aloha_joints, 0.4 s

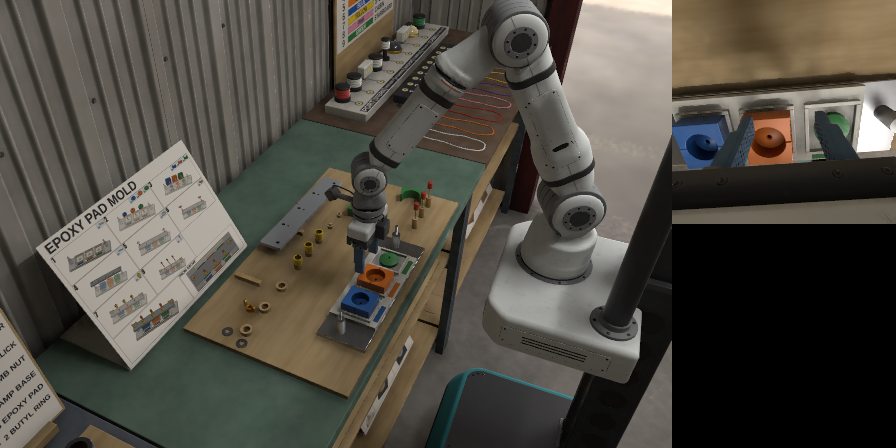R joints -24 21 125 0 34 27, 440 171 81, -1 0 -100, -5 -100 0, 62. Torso joints 512. Base. Camera 96 1122 986, 31 -71 -63, -92 -40 0
[-0.422, 0.373, 2.179, 0.002, 0.595, 0.468, 0.57, 0.512, 0.000, 0.000, 0.000]

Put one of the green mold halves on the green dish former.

[-0.205, 0.388, 2.133, 0.006, 0.626, 0.210, 0.64, 0.512, 0.000, 0.000, 0.000]
